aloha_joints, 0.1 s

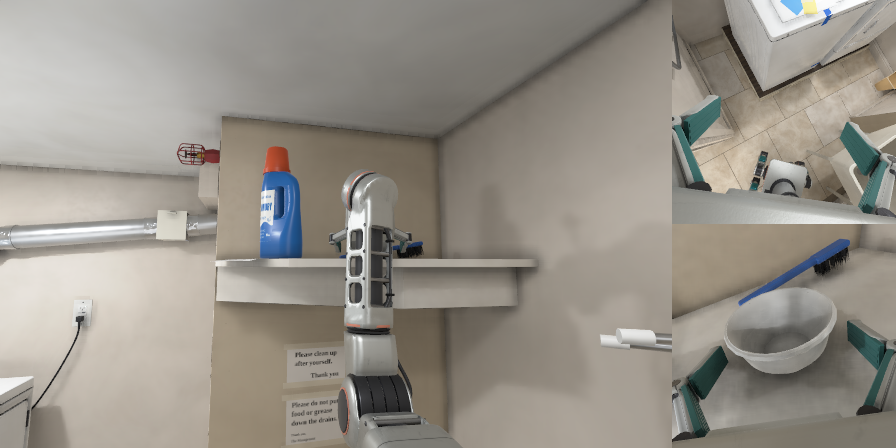R joints 93 47 1 83 115 128 -47, 429 -838 1558, 39 -87 -31, -91 -41 0, 144. L joints 159 44 -98 92 -113 134 -172, 429 288 1518, 55 0 -84, 10 -99 7, 144. Torso joints 346. Camera 83 -75 1517, 50 -86 12, -86 -50 0
[2.775, 0.761, -1.708, 1.606, -1.973, 2.347, -3.008, 1.00, 1.629, 0.817, 0.010, 1.440, 2.007, 2.232, -0.816, 1.00, 0.346]

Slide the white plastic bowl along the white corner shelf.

[2.776, 0.761, -1.708, 1.607, -1.973, 2.347, -3.008, 1.00, 1.620, 0.814, 0.032, 1.409, 2.041, 2.168, -0.778, 1.00, 0.346]
